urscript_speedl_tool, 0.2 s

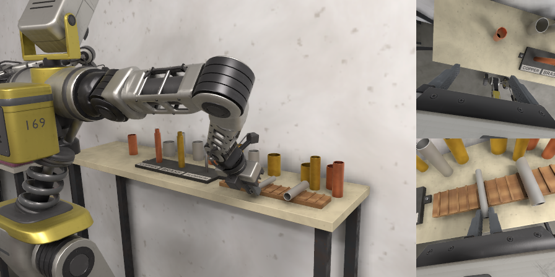R 107 371 976, 42 74 53, 78 0 -62, 15. L -411 201 1410, 11 98 14, 78 0 -62, 110. Base. Camera 393, -1 22 97, 100 4 0

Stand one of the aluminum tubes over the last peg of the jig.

speedl(in_tool([0.000, 0.000, 0.000, 0.00, 0.00, 0.00]), a=5) # right
rq_move(254) # right
speedl(in_tool([0.000, 0.000, 0.000, 0.00, 0.00, 0.00]), a=5) # left
rq_move(0) # left
set_base([0.000, 0.000, 0.00])
